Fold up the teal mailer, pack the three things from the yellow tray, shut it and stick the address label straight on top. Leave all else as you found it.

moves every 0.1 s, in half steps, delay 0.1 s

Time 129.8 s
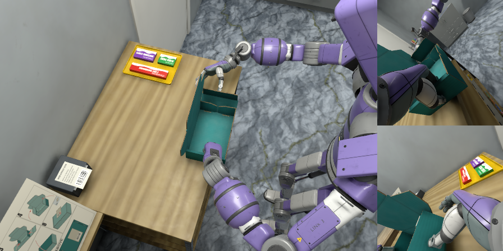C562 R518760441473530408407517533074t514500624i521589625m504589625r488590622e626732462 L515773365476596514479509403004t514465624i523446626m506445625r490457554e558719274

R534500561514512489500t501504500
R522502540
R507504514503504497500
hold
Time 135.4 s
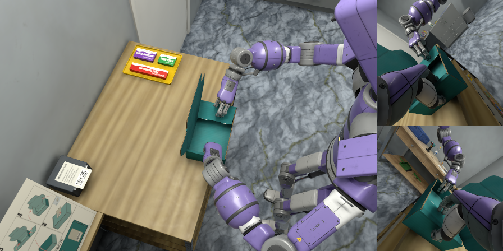C562 R529767416471595495472486405049t515516624i524579625m507579625r490540566e617733458 L515773365476596514479509403004t514465624i524446626m506445625r490457554e558719274

R498524495532510501500
R499524497532510501500
R500522496533510499500
R497520497534510498500i500499500
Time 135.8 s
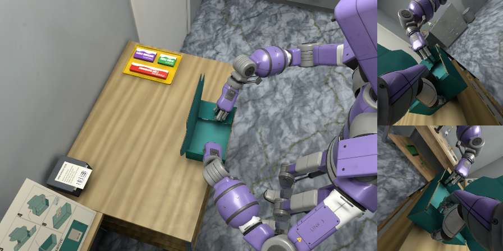C562 R529771416471594518465507406048t515516624i524579625m507579625r490540566e616733457 L515773365476596514479509403004t514465624i524446626m506445625r490457554e558719274

R497518497535512496500 L502514496
R497512497526510496500i500498500
hold
hold
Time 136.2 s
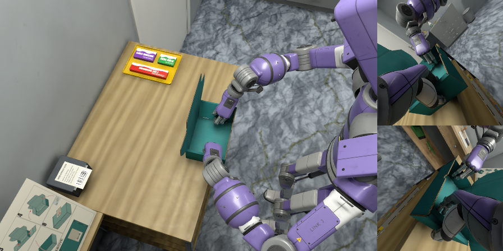C562 R529773415474590536460524412048t515515624i524578625m507579625r490540566e612734454 L515773365476596514479509403004t514465624i524446626m506445625r490457554e558719274

R499502502502500501500
hold
Ri499499500
hold
Rt500505500m499495500
R498502504
